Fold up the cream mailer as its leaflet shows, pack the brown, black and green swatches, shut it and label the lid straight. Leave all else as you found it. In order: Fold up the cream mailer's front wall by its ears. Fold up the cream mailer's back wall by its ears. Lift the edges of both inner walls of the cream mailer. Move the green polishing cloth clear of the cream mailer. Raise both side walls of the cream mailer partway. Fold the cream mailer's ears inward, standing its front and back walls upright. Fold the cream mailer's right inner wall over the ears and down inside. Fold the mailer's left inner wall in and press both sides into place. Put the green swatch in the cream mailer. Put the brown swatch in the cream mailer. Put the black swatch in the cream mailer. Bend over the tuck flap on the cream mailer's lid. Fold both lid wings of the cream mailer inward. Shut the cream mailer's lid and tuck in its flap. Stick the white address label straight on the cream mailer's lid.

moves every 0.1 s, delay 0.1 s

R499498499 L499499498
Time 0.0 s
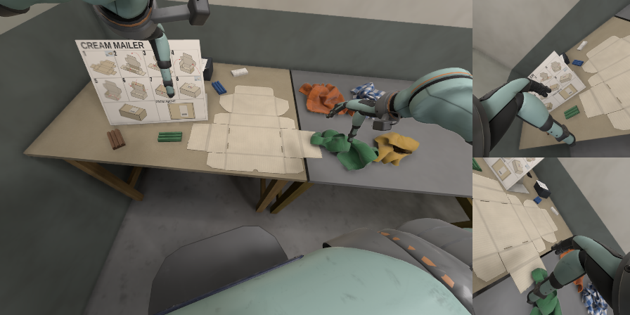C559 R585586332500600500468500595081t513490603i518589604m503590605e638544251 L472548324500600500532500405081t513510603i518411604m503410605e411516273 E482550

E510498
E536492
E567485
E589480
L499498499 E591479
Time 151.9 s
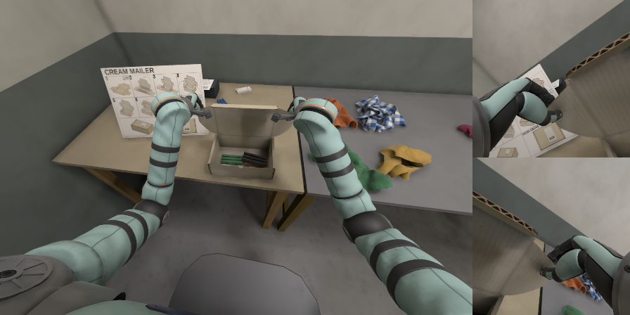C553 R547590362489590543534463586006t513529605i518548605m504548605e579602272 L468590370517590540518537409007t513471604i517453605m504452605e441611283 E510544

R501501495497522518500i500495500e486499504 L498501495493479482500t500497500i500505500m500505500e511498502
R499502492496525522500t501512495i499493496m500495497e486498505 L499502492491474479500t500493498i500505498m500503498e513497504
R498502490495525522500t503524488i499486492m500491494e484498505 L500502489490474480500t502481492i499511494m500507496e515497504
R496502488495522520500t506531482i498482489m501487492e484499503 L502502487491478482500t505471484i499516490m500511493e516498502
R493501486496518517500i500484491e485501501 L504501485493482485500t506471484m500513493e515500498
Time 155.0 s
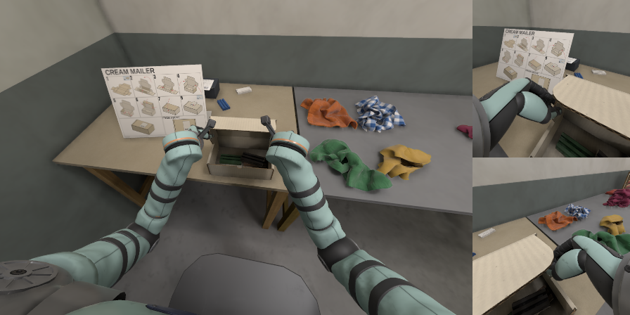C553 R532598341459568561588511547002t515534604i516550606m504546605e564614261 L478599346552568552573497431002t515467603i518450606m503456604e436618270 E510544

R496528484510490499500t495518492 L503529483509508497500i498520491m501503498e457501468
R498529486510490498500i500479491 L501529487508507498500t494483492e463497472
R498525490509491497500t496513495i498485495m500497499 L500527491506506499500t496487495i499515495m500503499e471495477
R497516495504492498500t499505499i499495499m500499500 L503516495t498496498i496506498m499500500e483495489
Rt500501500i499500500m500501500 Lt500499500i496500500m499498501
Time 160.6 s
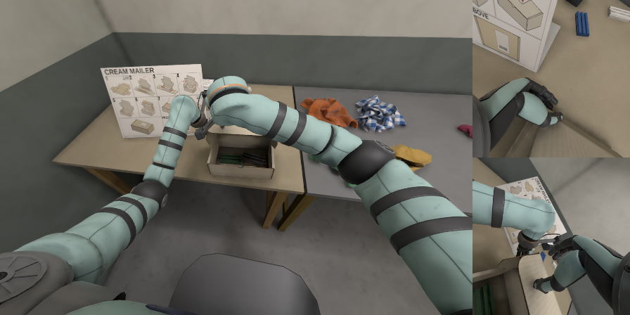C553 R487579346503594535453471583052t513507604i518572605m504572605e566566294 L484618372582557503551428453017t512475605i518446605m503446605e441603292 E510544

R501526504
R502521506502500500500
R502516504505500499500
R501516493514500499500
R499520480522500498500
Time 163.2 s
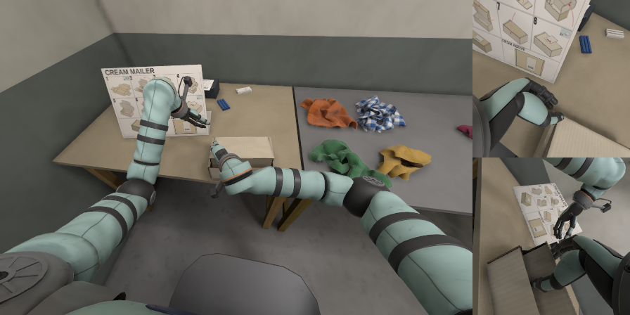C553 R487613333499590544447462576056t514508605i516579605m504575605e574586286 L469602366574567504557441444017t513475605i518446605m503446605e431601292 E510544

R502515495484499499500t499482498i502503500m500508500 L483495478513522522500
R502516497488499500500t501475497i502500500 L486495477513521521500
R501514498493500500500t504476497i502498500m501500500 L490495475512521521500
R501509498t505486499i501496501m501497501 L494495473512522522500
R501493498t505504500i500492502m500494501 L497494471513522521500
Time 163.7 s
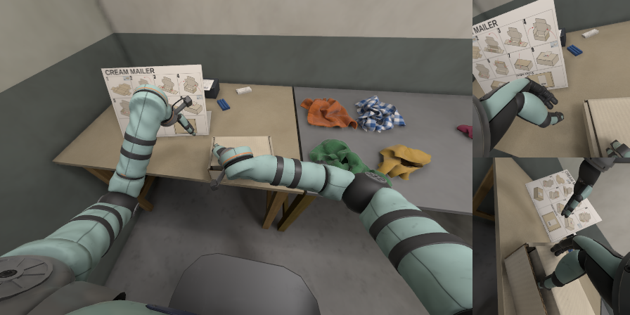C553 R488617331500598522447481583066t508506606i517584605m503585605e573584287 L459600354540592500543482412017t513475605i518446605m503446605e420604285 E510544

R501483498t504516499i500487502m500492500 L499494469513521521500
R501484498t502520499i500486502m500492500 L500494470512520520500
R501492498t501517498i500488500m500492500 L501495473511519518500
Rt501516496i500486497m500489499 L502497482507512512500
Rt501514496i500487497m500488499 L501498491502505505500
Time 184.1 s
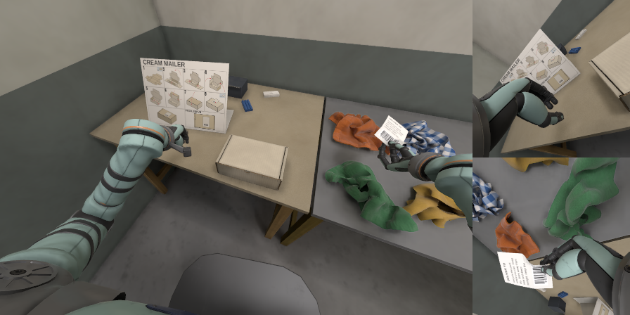C553 R612592329511505599489599496000t514534604i522539605m503543605e628591223 L457598337500598517500517402017t513475605i518446605m503446605e408605275 E510544

R450497502492491499500t504508497e499492533
R450496502492491499500i498494498m500498499e496492536
R450496502492491499500t505508498i499497499e493493539
R450497502491492499500t504508498i500498499m500499499e490493541
R450498502491492500500t504507498e486493542
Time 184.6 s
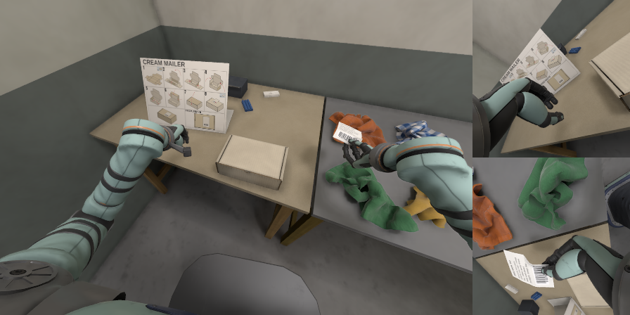C553 R584591330496520598494598480000t512533604i517540605m504543605e626588241 L457598337500598517500517402017t513475605i518446605m503446605e408605274 E510544

R450499502492491500500e482494540
R450502502492491499500e479496539
R451504502492491499500e476496538
R451505502492491499500e473496536
R451504503492492500500e470496534
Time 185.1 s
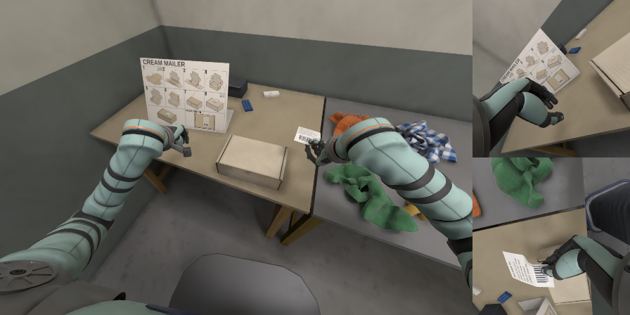C553 R556593331482535592501593464000t512533605i518540605m504543605e616584263 L457598337500599517500517401017t513475605i518446605m503446605e408605274 E510544

R451504502492492500500i500498499e468495532
R451504502492491499500e466495529
R454504502492492499500e465496526
R459503501493493500500t503506498
R474502500496495500500
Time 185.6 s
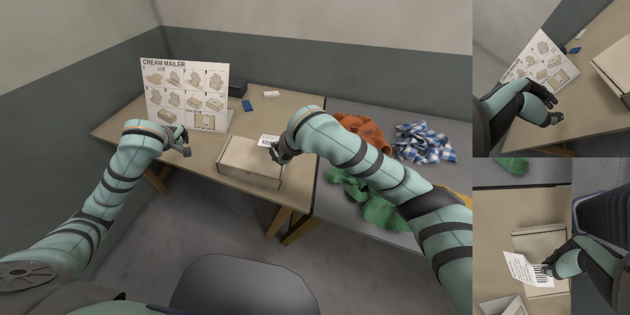C553 R528597332469549581509587451000t512533605i518540605m504543605e597581280 L457598337500598517500517402017t513475605i518446605m503446605e408605274 E510544

R489500499
R497499499500499501500i499499500m500499500
Rt502505499
R501498499500500500500
R501498499
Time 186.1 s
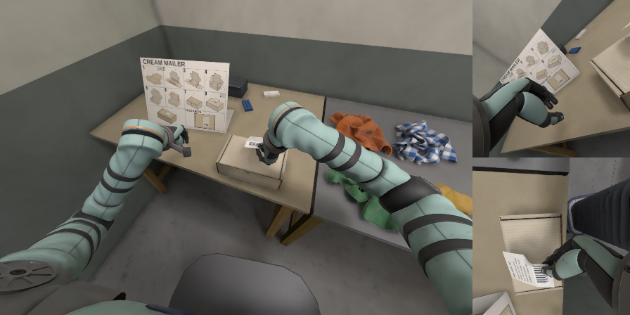C553 R520598332465552578512585448000t512533604i517540605m504543605e591581284 L457598336500598517500517402017t513475605i518446605m503446605e408605274 E510544

R501499499m500499499 L503499500500502500500
R501502498501502502500 L515501505499512501500
R502505497502503503500 L528503511498524503500
R502507496503504504500 L534503513498529503500
R502507496503504504500 L535503514499529502500
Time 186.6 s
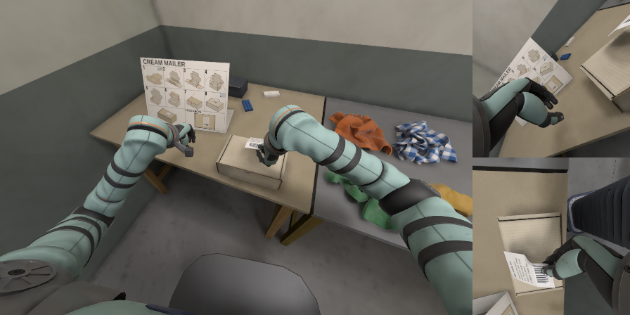C553 R521599332466551579509586449000t512533605i517541605m504543605e592583282 L464599339501599515481515403017t513475605i518446605m503446605e409603277 E510544

R502506497502504503500 L536504514499529502500
R501506497502504503500 L536503513498530502500e519494519
R500504497502502502500 L535503513498530502500e522494520
L535504513499530502500e524492522
L535504514499530502500e528490523
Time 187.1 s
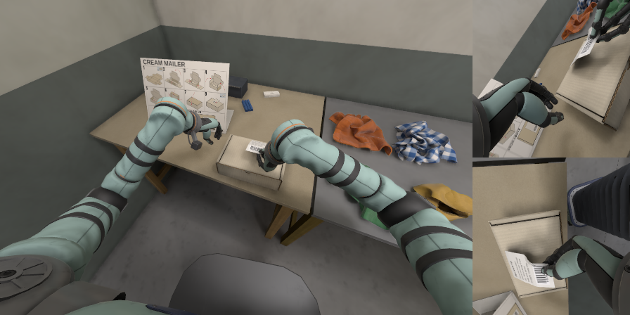C553 R521603331469545584500588452000t512533605i517541605m504543605e593589278 L483603348503599510432509428017t513475605i518446605m503446605e417599288 E510544

R501498499 L535503514498529502500e532487523
L534503512498528502500e534485522
L531503510499525502500
L520501506500516501500
L509499502500507501500
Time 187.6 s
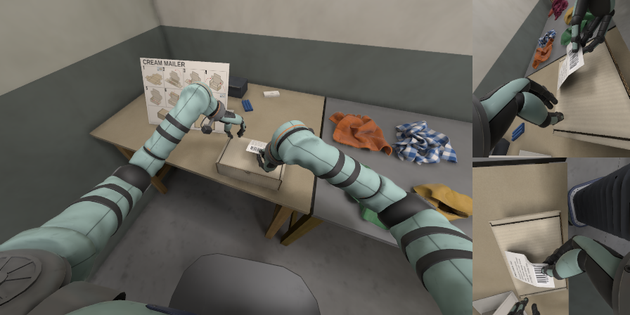C553 R522604331469545584500588452000t512533605i517541605m504543605e593589278 L501606355502600505404503473017t513475605i518446605m503446605e433592300 E510544

L502498500
hold
hold
hold
hold
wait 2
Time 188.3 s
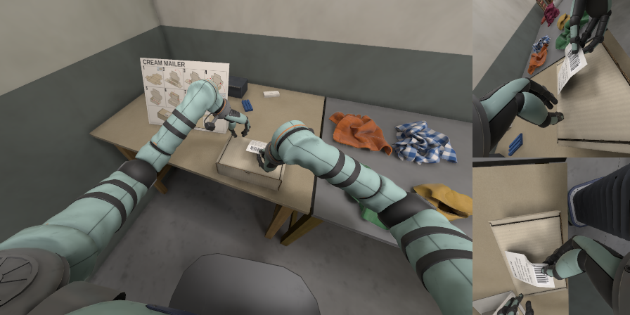C553 R522604331469545584500588452000t512533605i517541605m504543605e593589278 L503606356501600505402502479017t513475605i518446605m503446605e435590301 E510544

R501499499
Rt503505498m499500500
hold
hold
R498500497499500498500
R497501496498501496500
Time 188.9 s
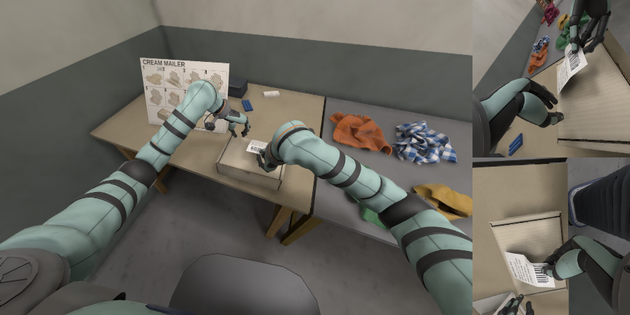C553 R522604331469546584501588452000t512533604i517541605m503544605e593589278 L503606356501600505402502479017t513475605i518446605m503446605e435590301 E510544

R498504496497501497500
R498507496497500499500 L503498498
R499511495494500502500e497508496 L519498489
R499513494492500503500e497509495 L536500480
R500512494495500502500e498508496 L541509478
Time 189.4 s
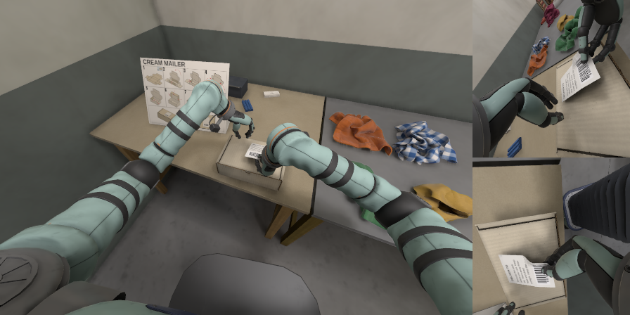C553 R521609329471553580502583445000t512533604i517541605m503544605e592589278 L509606353501600505402502479017t513475605i518446605m503446605e437590301 E510544

R500509495498500501500e499507496 L538517480
R499504497 L523518486
L509516493
R499499499 L501517497500501499500
L499517499
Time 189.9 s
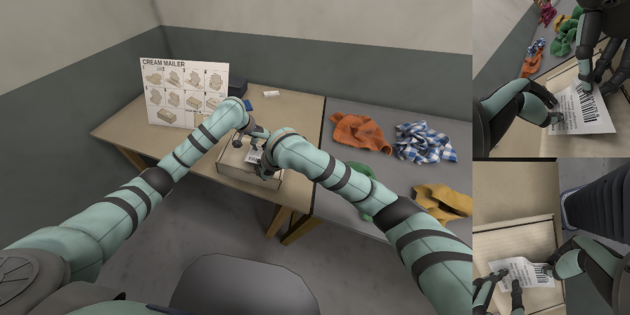C553 R520613327470555578501582442000t512533604i517541605m503544605e591592277 L523615346501600505402502479017t513475605i518446605m503446605e446596298 E510544

Rm501499500 L499513499
Lt501502501
hold
Rm500499499
Ri500498500
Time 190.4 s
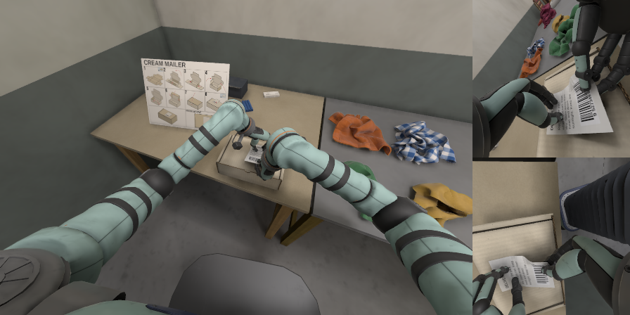C553 R520613328470555578501582442000t513533604i517541605m503543606e591592278 L523616348502600505402503480016t512475604i518446605m503446605e447596299 E510544

Lt502503501
hold
hold
R501499501 Li500499501m500499500
R501499502
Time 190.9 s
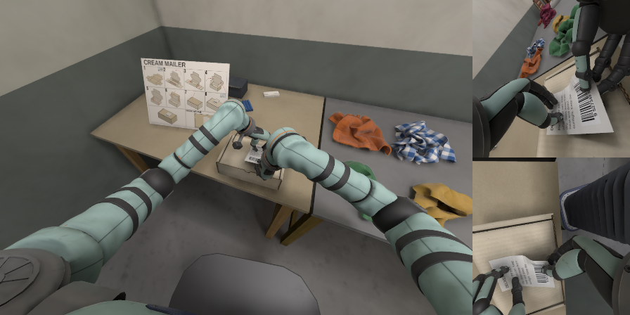C553 R520613328470555578501582442000t513533604i518542605m503544605e591592278 L523616348502600505402503480017t512475604i518446605m503446605e447596299 E510544

Lt503503502
hold
Lt503503502
Lt503504501
Rt501502500i500498500
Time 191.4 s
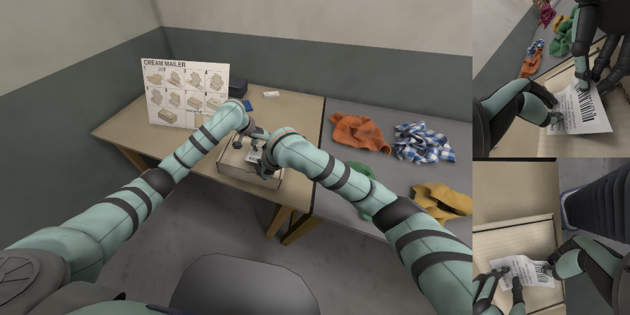C553 R521613329470555578501582442000t513533604i518542605m503543605e591592278 L523616348502600505402503480017t512474604i518446606m503445605e447596299 E510544

R501498501t500499500i500499500m500499500 Lt503505501i500498500
R501497501499501502500i500501500m500501500
R501496501497505507500t500498500i500502500m500502500 Lt504505502
R501496500496507510500t500498500i500506501m500504500
R501497499496507510500t500497500i500506501m500504500 Li500498501
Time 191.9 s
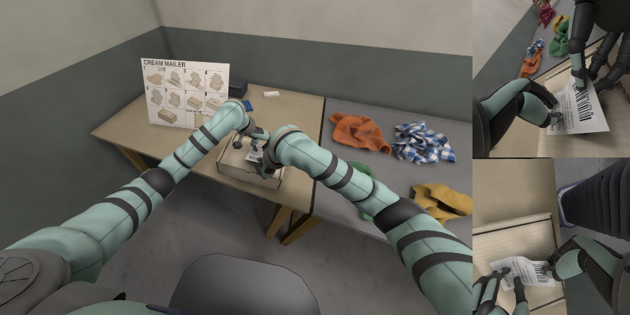C553 R521612329470556578492580440000t512531604i518541605m503544605e592592277 L523616348502600505402503480017t512475604i518446605m503445605e447596299 E510544

R500497494497506508500t500492500i500515499m500509500
R498496489t500494500i500516499
R495494482i500513497m500506500 Lt503506501
R493492474i500504499
R495494480i500498501e501502498 Lt500505501
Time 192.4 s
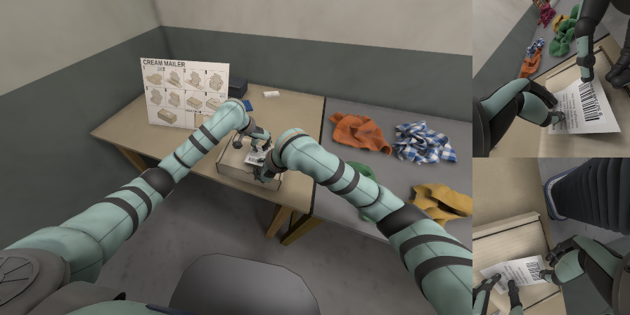C553 R519610323470555578481576438019t512524604i517558604m503554605e594594275 L523616347501600505402502480018t515476605i518446606m503445605e447596299 E510544

R497498491
R499499498 Lt500506501
Rm500499500
Li501498500
Lt499505502
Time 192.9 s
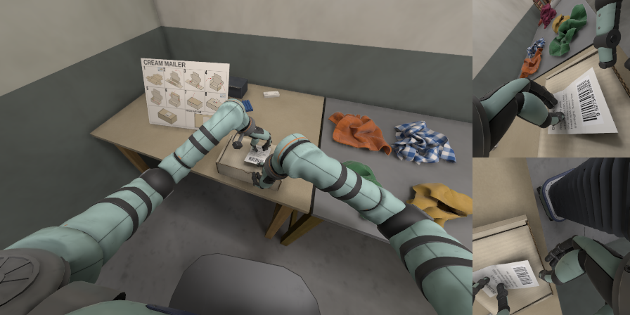C553 R519609319470555578481576438018t512524604i517555606m503555605e594594275 L523616348502600505402503479018t514476604i517446605m503445605e447596299 E510544

hold
Lt499500501i500502500m500501500
Lt499495499i500505499m500503499
R500500501 Lt500493498i499507498
Lt500495499i500505499
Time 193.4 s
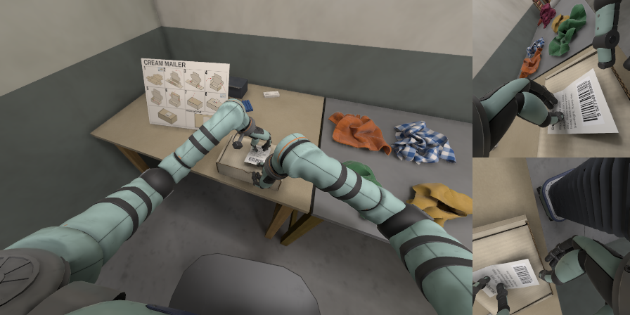C553 R519609319470555578481576438018t512524604i517555606m503554605e594594275 L523616348501600505402502480015t514474604i518447605m503447605e447596300 E510544

R500500501 Lt500498499i500501500
Lt500499500m500499500
Lt499500500i500498500
R504498499t500497500i500502500m500503500 L501510500i500497501
R520491492t500492500i500508500m500509500 L500499500t499501501i500496501m500499501
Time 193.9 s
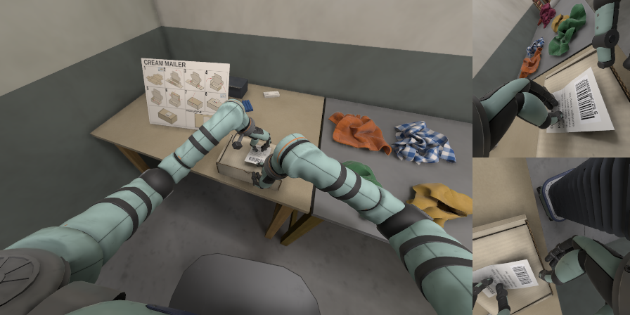C553 R519609319470556578482576438018t512524604i517555606m503554605e594594275 L523616348501600505402502480012t513473603i518451604m503447604e447596299 E510544

R538483485t500492500i500508500 L499487498t499503501i500495501m500497501
R546478485e541484480 L494484486t499505501i500494501m500497501
R546477488e538483478 L488490474501501500500
R536480492e530485481 L489500479t500502501
R525486496500500500500 L494508492
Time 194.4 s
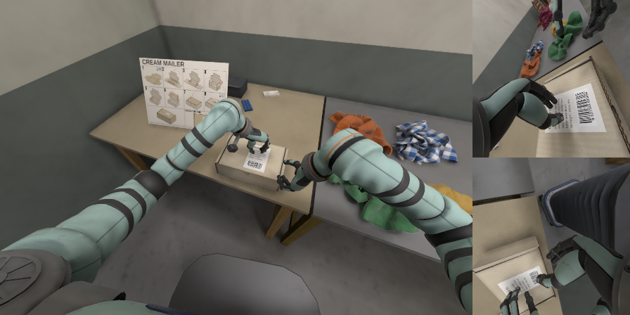C553 R539600312470555578481576438034t512516604i517563606m503563605e610587266 L519612340501600506402502480021t512477604i518444605m503444605e441597297 E510544

R513493500 L498514499
R504498501 L500515500499501500500
L500508499e504506495
L499506499t500501500i500498500m500498500
L499497500
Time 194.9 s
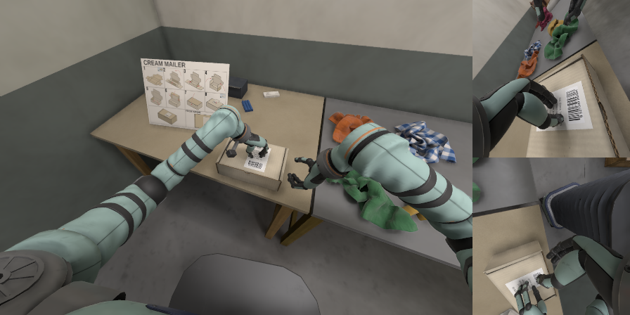C553 R544597313470555578481576438035t512516604i517563606m503563605e617584263 L519616340501600505402502481021t511478604i518444605m503444605e441600296 E510544

L498488498t502502500
L493486484
L488492470
L491501476
L496509490
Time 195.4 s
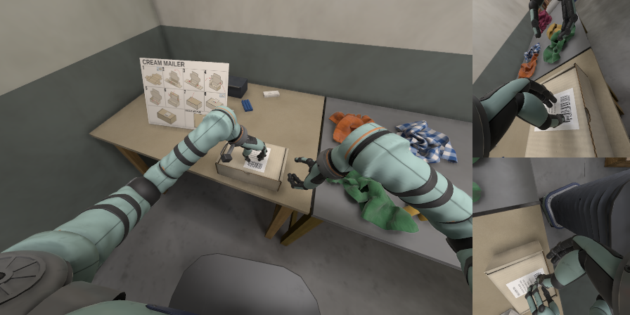C553 R544597312470555578481576438035t512516604i517563606m503563605e616584262 L516613331502600505402503481025t513479604i518442605m503442605e436600294 E510544

L499513499
L500514500
L500508499
L499506499500500500500t500503500i500496500m500496500
L500496500t500509501i500491501m500490500e502501500
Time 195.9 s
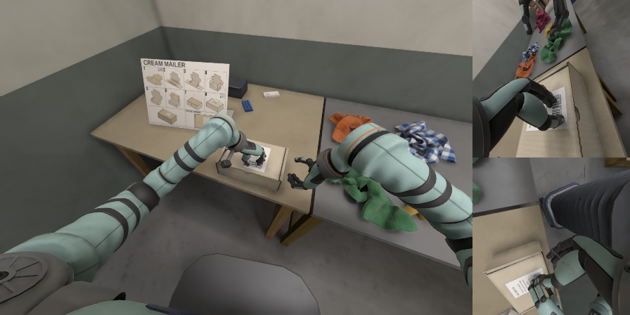C553 R544597313470555578481576438035t512516604i517563606m503563605e616584263 L516617331502600505402503481025t512480604i517442605m503442605e436603292 E510544

L500487500t501511501i501490501m500489500e503497505
L502485499t500507500i500494500m500494500
L503492497t500501500i500499500m500499500
L502501496i500501500m500502500
L500508497
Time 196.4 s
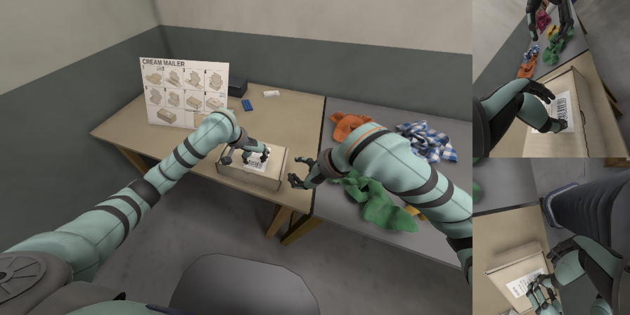C553 R544597312470555578481576438035t512516604i517563606m503563605e616583262 L516613330502600505402503481043t513488604i518433606m503433605e436601293 E510544

L499512499
L500513499
L500508499
L499506500t501501500i500498500m500498500
L499496501
